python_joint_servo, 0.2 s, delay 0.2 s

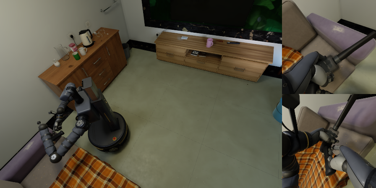R joints 57 24 -64 132 45 -59 142, 369 138 727, -23 97 -12, 82 13 -55, 0, tips 32 78 95, 29 111 121, 5 40 64, -10 37 59, -22 37 55. L joints 82 43 -68 119 69 -103 102, 485 134 674, -14 -28 -95, -86 -45 26, 15, tips 14 -27 123, 21 -62 124, 4 -53 125, -13 -58 121, -27 -73 109. Torso joints 318. Base. Camera -448 1025 1961, -7 -63 -77, -95 29 -15
right.servo_j([1.002, 0.425, -1.112, 2.309, 0.785, -1.029, 2.487])
right.gripper.move(0.000)
right.move_thumb(0.032, 0.078, 0.095)
right.move_index(0.029, 0.111, 0.121)
right.move_middle(0.005, 0.040, 0.064)
right.move_ring(-0.010, 0.037, 0.059)
right.move_little(-0.022, 0.037, 0.055)
left.servo_j([1.439, 0.747, -1.193, 2.079, 1.202, -1.791, 1.772])
left.gripper.move(0.015)
left.move_thumb(0.014, -0.027, 0.123)
left.move_index(0.021, -0.062, 0.124)
left.move_middle(0.004, -0.053, 0.125)
left.move_ring(-0.013, -0.058, 0.121)
left.move_little(-0.027, -0.073, 0.109)
torso.move(0.318)
base.move(0.000, 0.000, 0.000)

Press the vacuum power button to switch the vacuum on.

right.servo_j([0.999, 0.400, -1.122, 2.302, 0.767, -1.038, 2.494])
right.move_thumb(0.033, 0.078, 0.094)
right.move_index(0.029, 0.109, 0.121)
right.move_little(-0.022, 0.037, 0.054)
left.servo_j([1.444, 0.741, -1.193, 2.074, 1.208, -1.799, 1.773])
left.gripper.move(0.001)
left.move_thumb(0.017, -0.049, 0.117)
left.move_index(0.021, -0.052, 0.122)
left.move_middle(0.004, -0.048, 0.123)
left.move_ring(-0.013, -0.054, 0.120)
left.move_little(-0.028, -0.071, 0.109)
